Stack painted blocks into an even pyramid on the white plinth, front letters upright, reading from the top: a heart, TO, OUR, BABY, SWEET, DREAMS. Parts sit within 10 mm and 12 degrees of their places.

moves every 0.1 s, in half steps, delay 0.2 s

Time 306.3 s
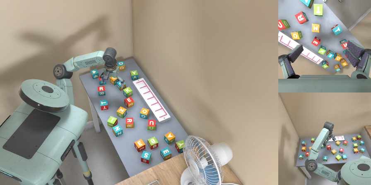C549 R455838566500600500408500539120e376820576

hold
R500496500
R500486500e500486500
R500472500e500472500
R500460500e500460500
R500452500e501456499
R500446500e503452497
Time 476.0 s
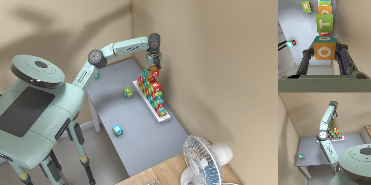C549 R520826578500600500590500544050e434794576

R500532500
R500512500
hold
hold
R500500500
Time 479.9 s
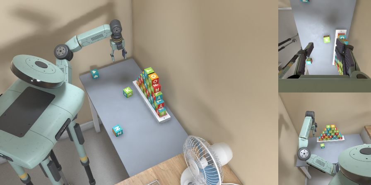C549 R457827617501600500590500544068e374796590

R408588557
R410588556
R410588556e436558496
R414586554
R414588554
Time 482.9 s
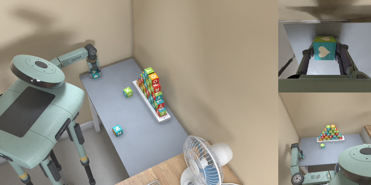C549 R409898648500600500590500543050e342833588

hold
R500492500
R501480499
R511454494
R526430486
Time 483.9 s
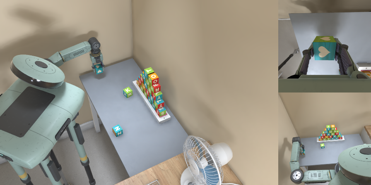C549 R423874640500600501590500543050e349821590

R591416447
R593414447
R591414450500498500500
R592412448
R593414447
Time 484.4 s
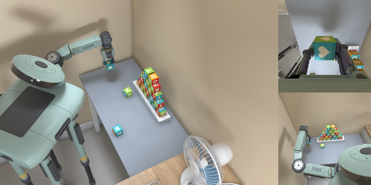C549 R447851626499600500590500543050e365808593

R593414447
R593414447
R593416447
R596422444
R599440444500498500500
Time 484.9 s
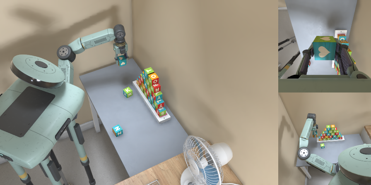C549 R471829612499600500590501544050e389795591

R606460439e605486476
R610482437
R610496437
R603500442
R597500442
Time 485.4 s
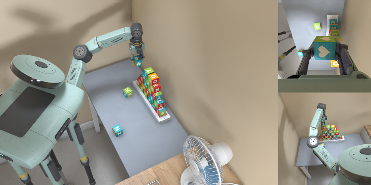C549 R499819596498600500590502544050e416791583

R577500456
R555504469
R530514484500498497500
R514522494
R504518501
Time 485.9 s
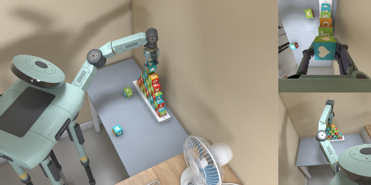C549 R517820585499600500589501545050e434792575

R500512500
hold
hold
hold
R499506499
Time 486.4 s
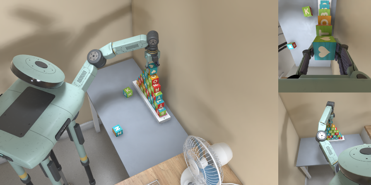C549 R517823585500600500589500545050e433793576

R497512497501500499500
R496514499
R497512500
R500510500
R500506500500502500518
R500504500
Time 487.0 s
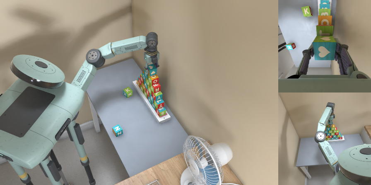C549 R517826584500600500589500545050e431794578

R500500500500500500500
hold
R500500500
hold
R500500500
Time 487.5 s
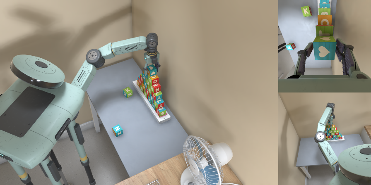C549 R517827584500600500589500545068e431794578

R500492500
R500480500
R500454500
R497434500
R483426501
R465436503
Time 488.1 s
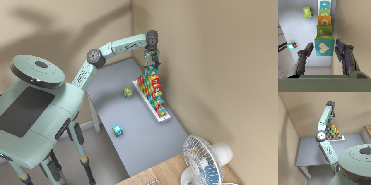C549 R516818585500600500589499545068e433791575

R435460509
R412484515e412488542
R388496517e385496550
R375500519499500501532
R371500518
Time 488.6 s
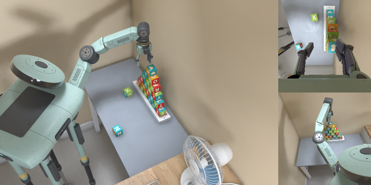C549 R498809587501600501590499545068e416786580

R371500518
R375504517
R386510516
R407528514e411528512
R434546511
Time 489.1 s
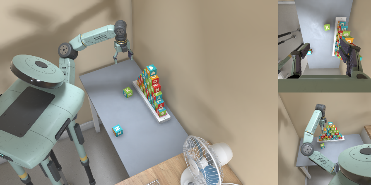C549 R466809592501600501589499545097e384787585

R464556508
R485554502
R496534499
R497516500
hold
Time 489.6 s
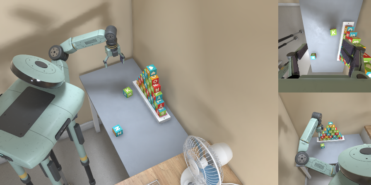C549 R456821594500600501590500545100e373794588

hold
hold
hold
hold
hold
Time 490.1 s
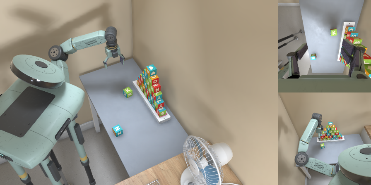C549 R456822594500600500589500545100e372794588

hold
hold
hold
hold
hold
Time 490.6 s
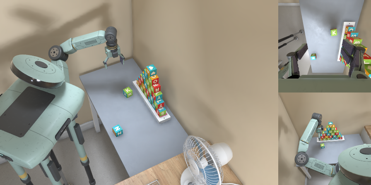C549 R456822594500600500589500545100e372794588

done
